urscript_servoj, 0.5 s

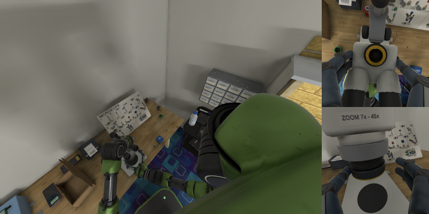R joints -32 -23 85 -17 29 106, 447 -59 884, 100 1 -2, 1 -100 0, 93, tips 0 -60 145, 12 51 147, -12 50 147. L joints -36 2 120 11 -79 136, 469 -41 1012, 35 9 -93, 26 -97 1, 86, tips 0 50 145, 12 -53 147, -12 -53 147. Torso joints 702. Base. Camera 97 -47 1707, 55 -40 -73, -59 -81 0
servoj([-0.5615, -0.4067, 1.4782, -0.3020, 0.5092, 1.8466]) # right
rq_move(66) # right
set_thumb([0.000, -0.060, 0.145]) # right
set_index([0.012, 0.051, 0.147]) # right
set_middle([-0.012, 0.050, 0.147]) # right
servoj([-0.6308, 0.0351, 2.0988, 0.1952, -1.3749, 2.3713]) # left
rq_move(81) # left
set_thumb([0.000, 0.050, 0.145]) # left
set_index([0.012, -0.053, 0.147]) # left
set_middle([-0.012, -0.053, 0.147]) # left
set_torso([0.702])
set_base([0.000, 0.000, 0.0000])

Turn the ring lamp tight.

servoj([-0.5441, -0.4559, 1.5032, -0.3173, 0.5390, 1.8568]) # right
rq_move(104) # right
set_thumb([0.000, -0.048, 0.146]) # right
set_index([0.012, 0.052, 0.146]) # right
set_middle([-0.012, 0.052, 0.147]) # right
servoj([-0.6277, 0.0350, 2.0973, 0.1956, -1.3776, 2.3664]) # left
rq_move(111) # left
set_thumb([0.000, 0.026, 0.143]) # left
set_index([0.012, -0.033, 0.147]) # left
set_middle([-0.012, -0.034, 0.147]) # left
set_base([0.000, 0.000, -0.0002])
